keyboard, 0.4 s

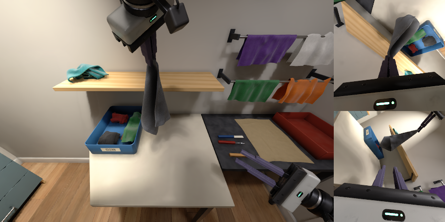R 278 391 222, -74 0 68, 34 -87 36, 29. L -51 88 377, -5 72 69, -66 49 -57, 3. Base. Head 0 38. Camera 575, 0 61 79, 100 0 0

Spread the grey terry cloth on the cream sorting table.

L> a2 s2 i1 q10 l13 x2
